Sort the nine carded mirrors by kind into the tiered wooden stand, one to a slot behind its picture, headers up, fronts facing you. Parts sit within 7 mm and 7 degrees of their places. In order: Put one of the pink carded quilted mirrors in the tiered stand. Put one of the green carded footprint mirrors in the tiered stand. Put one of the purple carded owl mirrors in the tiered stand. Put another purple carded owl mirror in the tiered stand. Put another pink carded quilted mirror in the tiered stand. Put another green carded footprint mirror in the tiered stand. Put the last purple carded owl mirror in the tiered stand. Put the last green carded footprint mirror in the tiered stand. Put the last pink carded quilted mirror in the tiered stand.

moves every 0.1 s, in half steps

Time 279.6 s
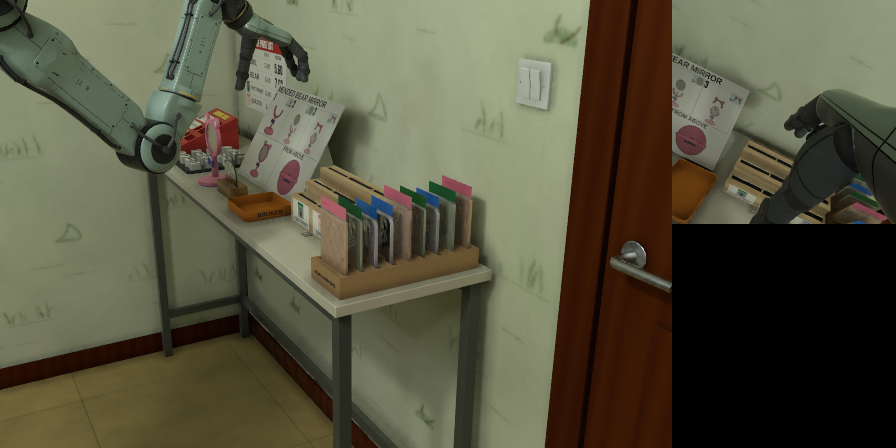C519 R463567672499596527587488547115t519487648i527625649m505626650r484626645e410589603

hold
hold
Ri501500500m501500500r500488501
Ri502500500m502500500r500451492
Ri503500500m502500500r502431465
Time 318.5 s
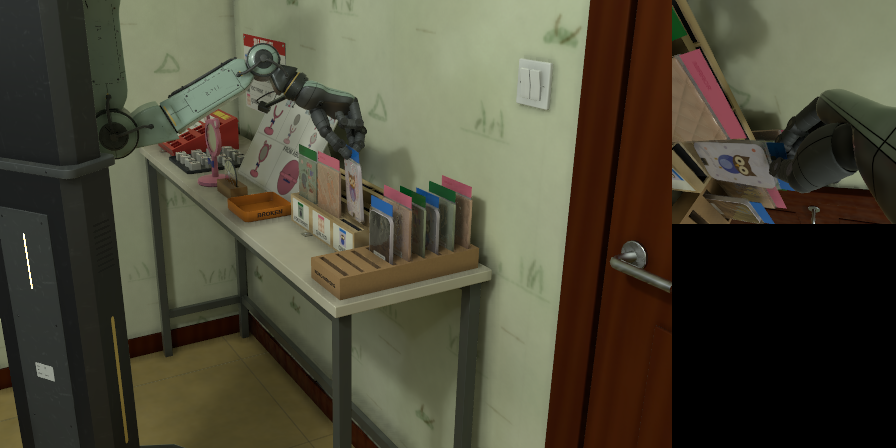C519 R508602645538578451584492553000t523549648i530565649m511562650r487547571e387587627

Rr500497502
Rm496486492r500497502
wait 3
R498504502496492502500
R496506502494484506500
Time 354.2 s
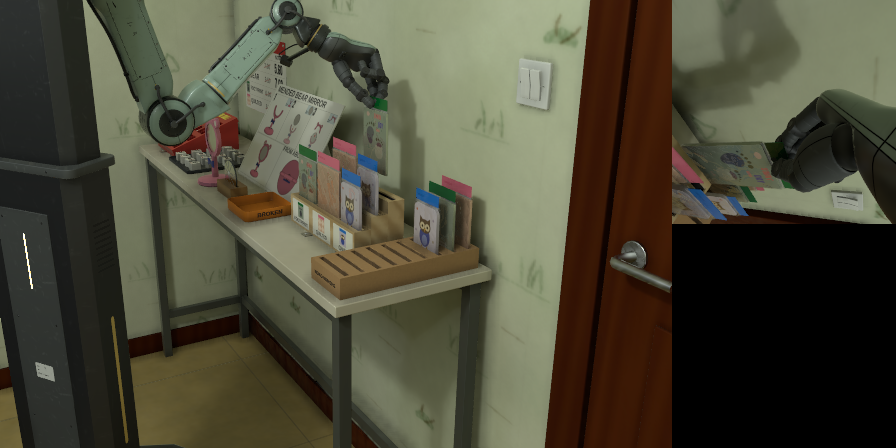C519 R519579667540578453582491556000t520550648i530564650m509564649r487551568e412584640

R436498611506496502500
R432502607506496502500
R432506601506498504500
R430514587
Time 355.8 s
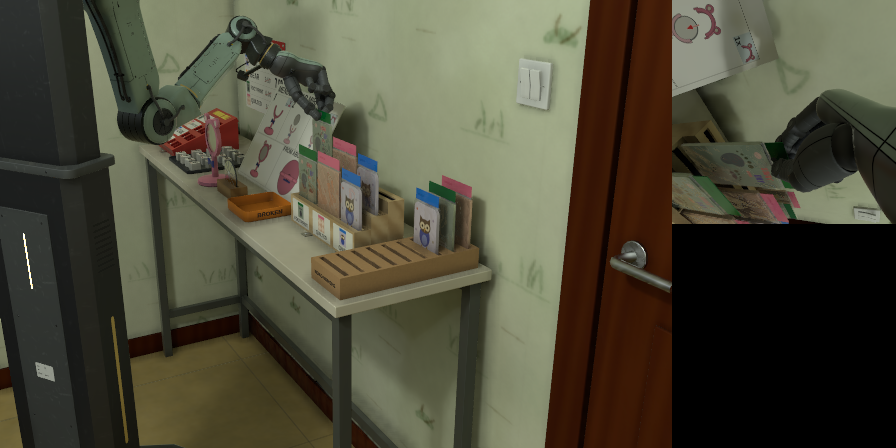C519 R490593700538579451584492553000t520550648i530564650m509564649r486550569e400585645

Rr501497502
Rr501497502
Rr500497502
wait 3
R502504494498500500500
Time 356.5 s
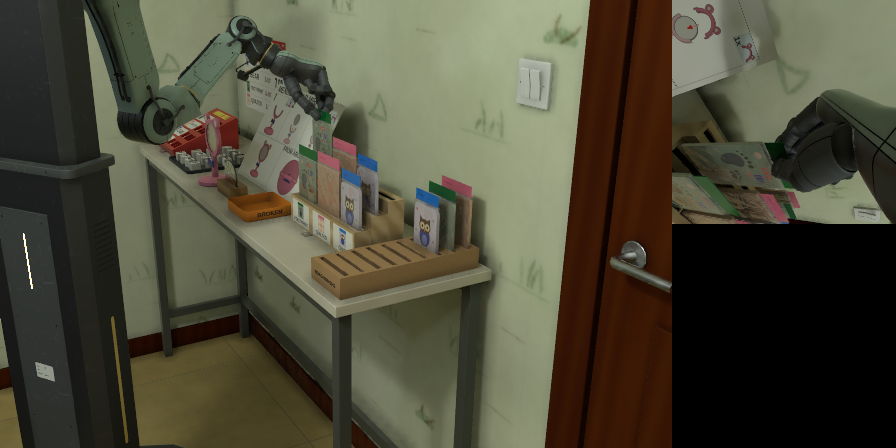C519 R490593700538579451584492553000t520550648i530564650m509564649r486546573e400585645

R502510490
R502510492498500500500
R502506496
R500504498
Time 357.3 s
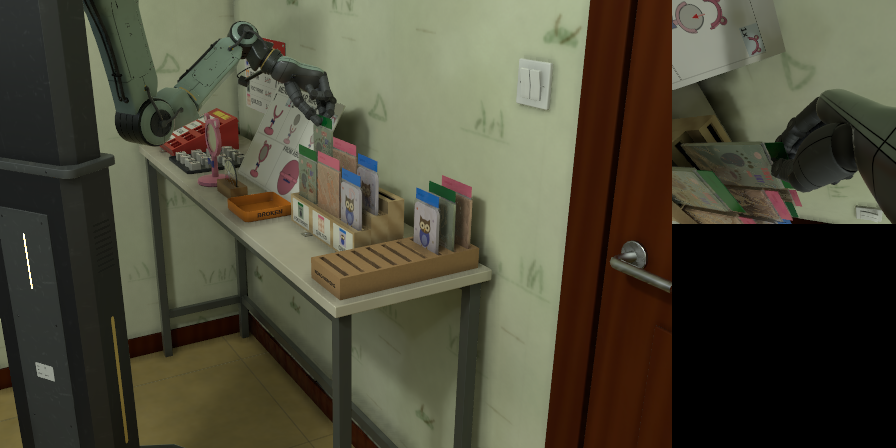C519 R490596699538578450584493553000t520550648i530564650m509564649r486546573e400585643

R500512500
R498518500
R498524500
R500528500
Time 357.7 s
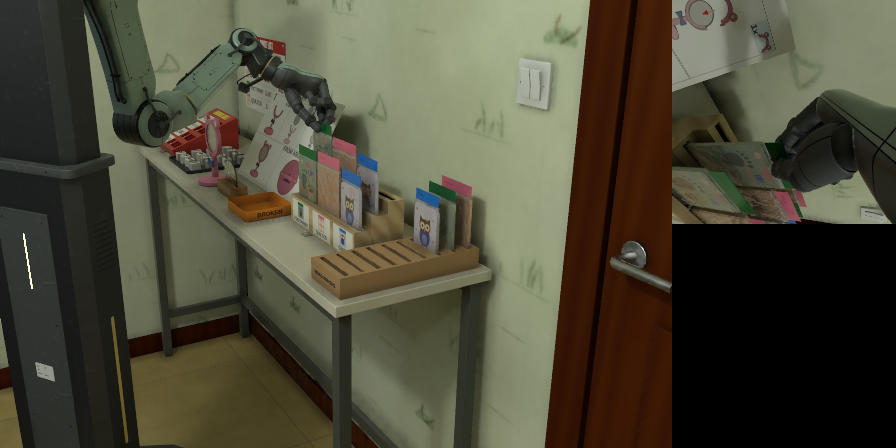C519 R490601699538578450584493553000t520550648i530564650m509564649r486546573e399586642

R500528500
R500528500
R500526500
R500516500
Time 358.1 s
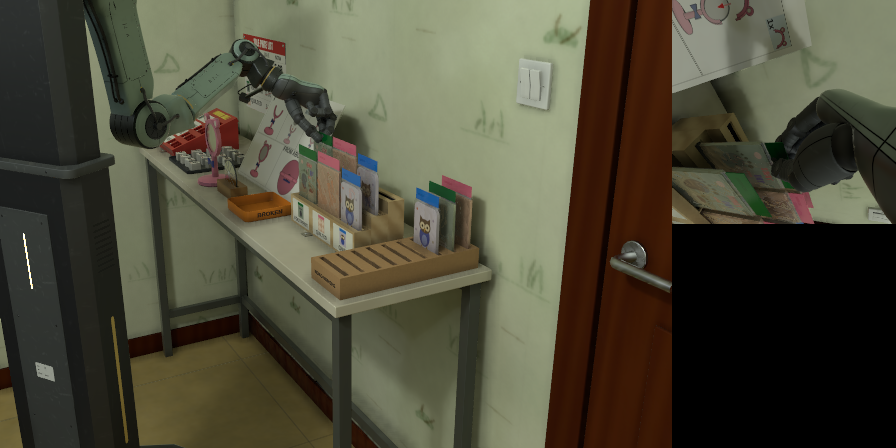C519 R490607699538578450584493553000t520550648i530564650m509564649r486546573e398586641

hold
hold
R500502498t502521491i498489496m499490495r500498502
Rt501507498i499496499m500497499r500499501
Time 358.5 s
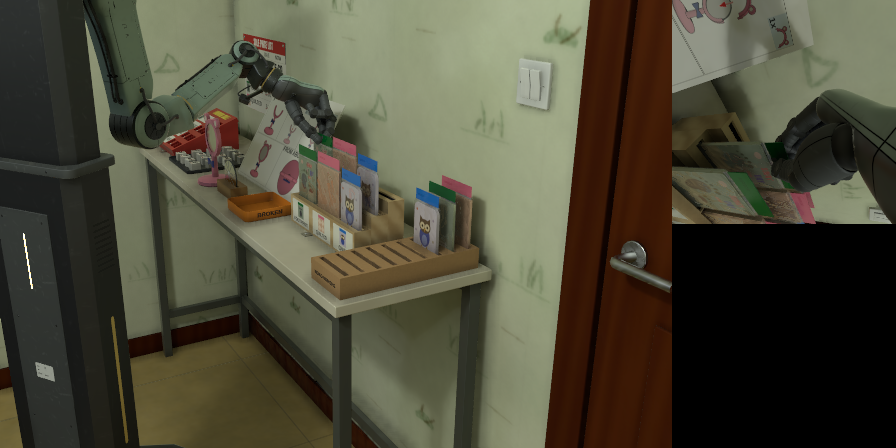C519 R490607699538578450584492553000t520549648i530564650m509564649r486544574e397586640

R500500500t500499500i500501500m499500500r500501499
Rm499501500
R500498500
R500492500t500500499i500501500m500501500
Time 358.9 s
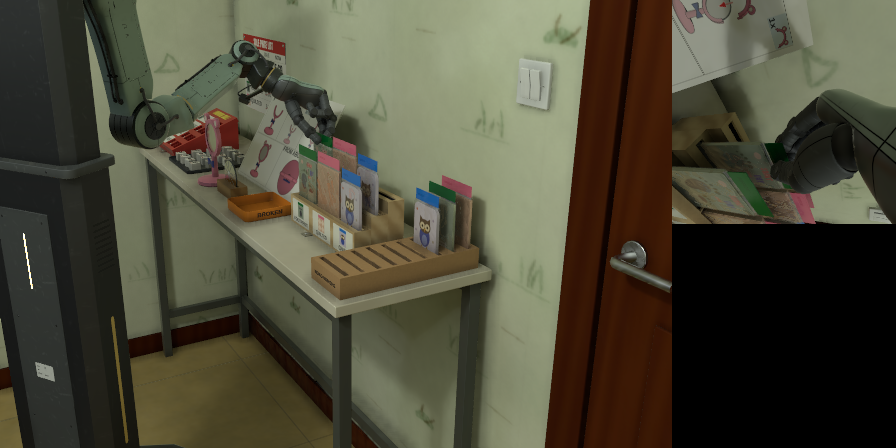C519 R490607699538578450584493553000t520547648i530566650m509566650r486546572e397586640

R498472504t500498500i500503500m501503500
R498452506t500493500i500508500m500508500r500500503
R508448496498500500500t500490500i500509500m500509500r500501505
R526454480494500498500t500492500r500502505
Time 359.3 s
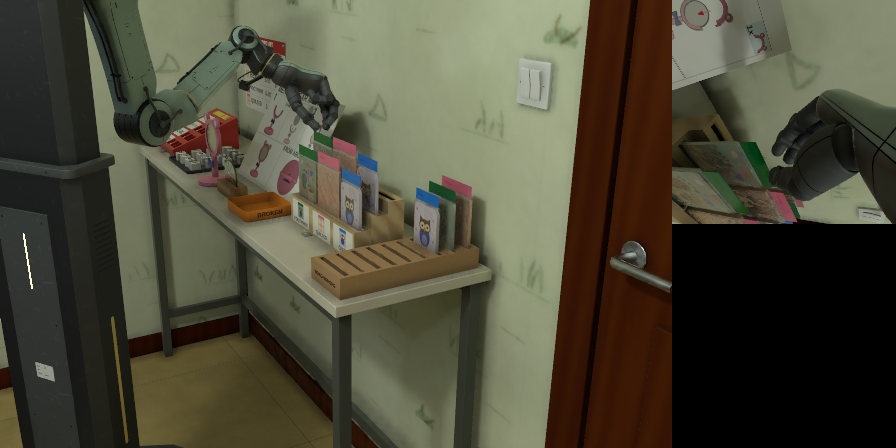C519 R492597698539577450584493554016t519539648i530575650m509574650r486546576e399586643

R549470453492500498500i501502500r500502504
R569484431490500498500
R581494417492500498500m499500500
R584502410496500498500
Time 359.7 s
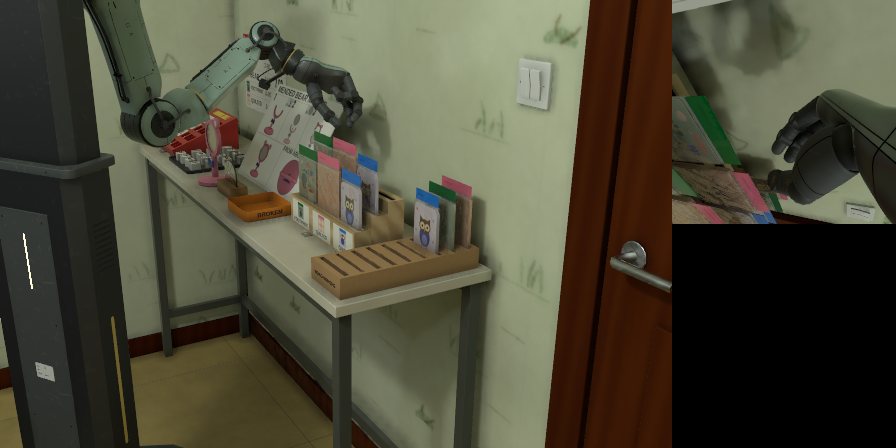C519 R507594682539574445584495554020t519537648i531575650m508576650r486548579e403585642

R582510407r500500501
R580516405
R578520403
R574524401
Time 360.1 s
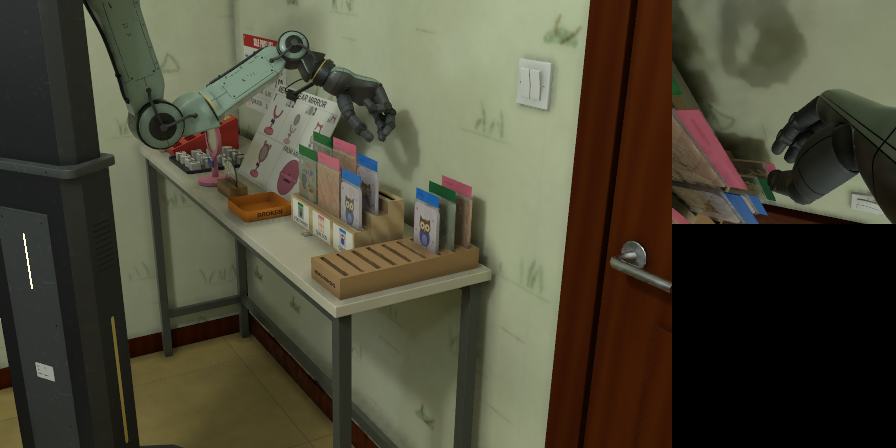C519 R525598661539574445584496554020t519537648i531575650m508576650r486548580e407585638

R570530399
R568532399502498500500
R564532403508500500500
R560534407510500500500
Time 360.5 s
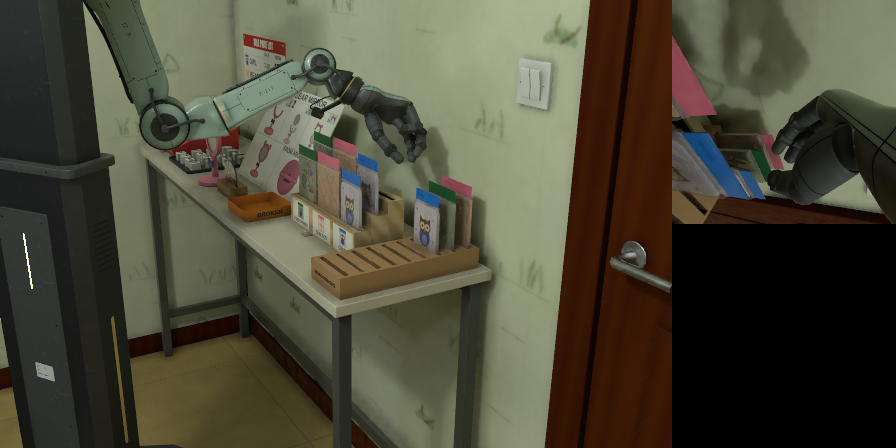C519 R539605640539576448584494554020t519537648i531575650m508576650r486548580e412584633

R547534427510500500500
R529532451508500500500
R514518476504500500500
hold
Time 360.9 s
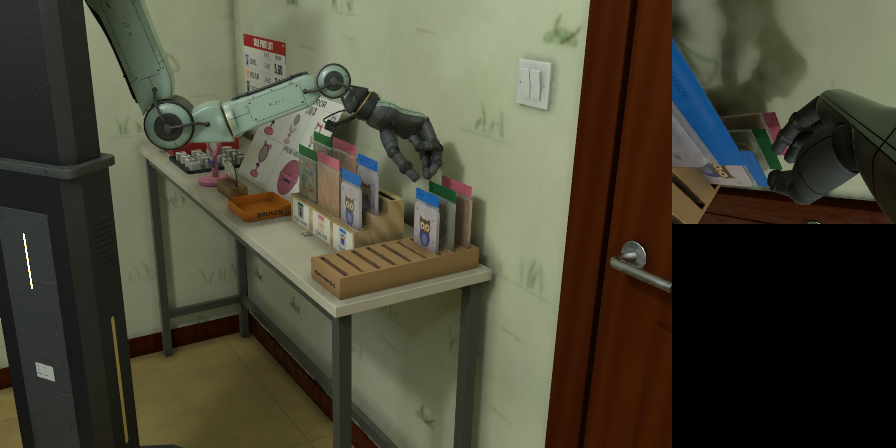C519 R545610630538579451584492553020t519537648i531575650m508576650r486548580e416583630

hold
hold
R502526496i500499500m500498500
R504552490t500504500i500495500m500495500
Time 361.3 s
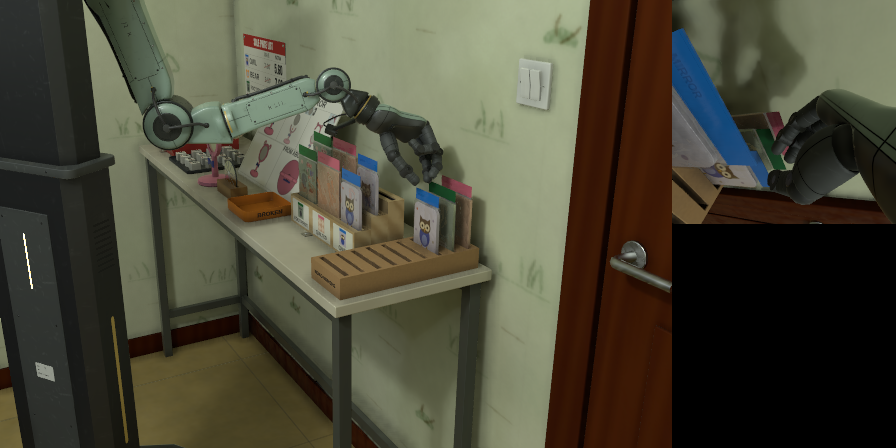C519 R545614630538579451584492553019t519537648i531575650m508575650r486548580e416583630

R502558490
R500548492i500495500m500495500
R498528494t500503500i500495500m500495500
Rt500503500i500495500m500495500
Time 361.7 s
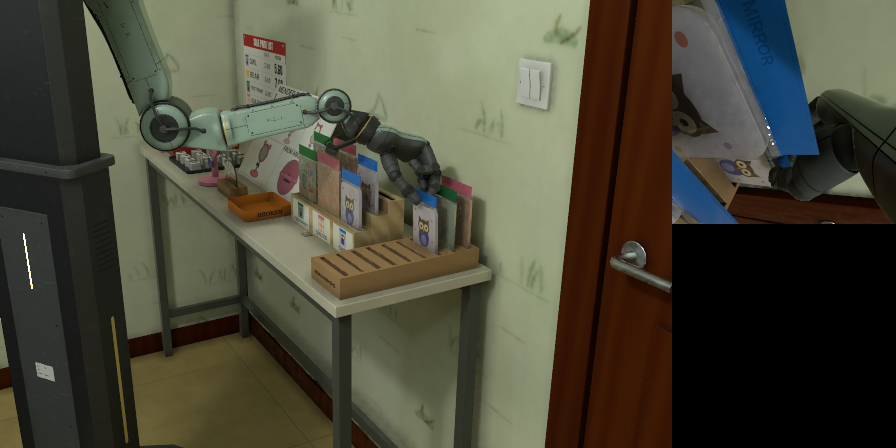C519 R545622628538578451584492553007t520541648i531568650m508568650r486548580e414584629

Rt500503500i500495500m500495500
Rt500503501i500494500m500495500
Rt500503501i499500500
Rt500505500
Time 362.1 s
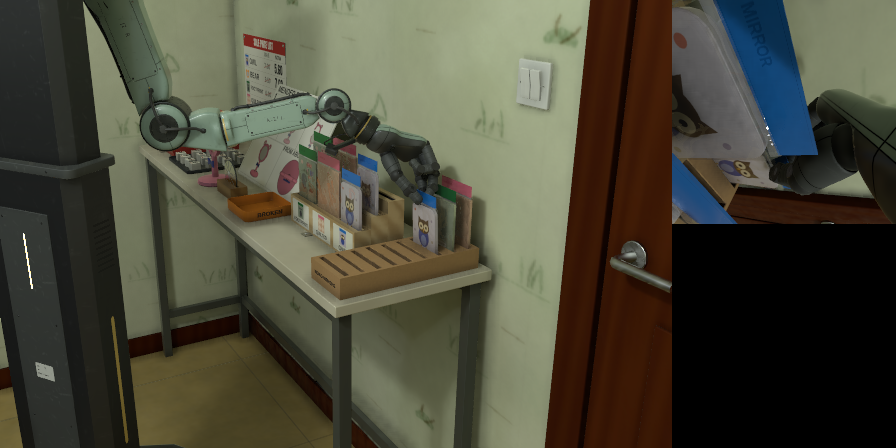C519 R545622628538578451584492553001t520544649i531566651m508563650r486548580e414584629

R500498500t500507497i499494498m500497498r500500499
R500482500t502517494i498487496m499492496r500500497
R502462500t502521491i497485495m499489494r500500496
R500446500t502523491r500500496
